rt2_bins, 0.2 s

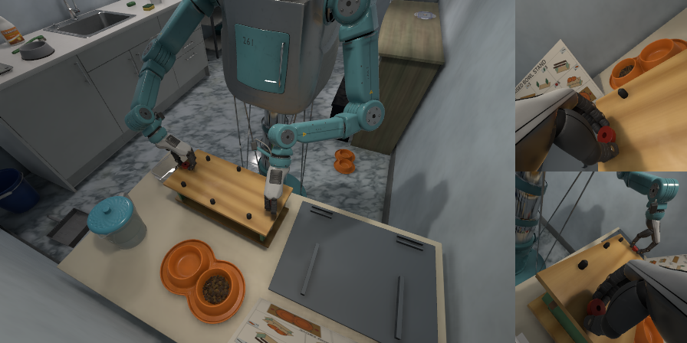R 439 -130 147, 0 -1 -100, -22 97 -1, 25, tips 15 22 124, 21 62 126, 4 63 126. L 427 227 148, 0 0 -100, -92 -38 0, 26, tips 16 -23 125, 21 -64 126, 4 -65 125. Base. Camera 789 424 787, -54 -37 -76, -53 85 -3

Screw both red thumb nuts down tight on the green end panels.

0 129 129 128 127 129 50 234 129 141 126 128 125 126 128 123 127 127 128 127 128 127 50 236 128 115 124 129 135 126 128 133 126 128 128 128
